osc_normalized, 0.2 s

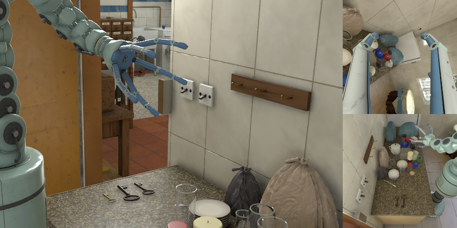R 394 -225 1424, 28 -91 -29, -91 -35 21, 182, tips 0 -100 192, 95 -31 192, 59 81 192, -59 81 192, -95 -31 192. Camera -254 -1171 1654, 56 78 -27, 82 -58 3

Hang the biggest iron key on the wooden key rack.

[0.000, 0.000, 0.000, 0.000, 0.000, 0.000, -1.00, 0.000, 0.000, 0.000, 0.000, 0.000, 0.000, 0.000, 0.000, 0.000, 0.000, 0.000, 0.000, 0.000, 0.000, 0.000]
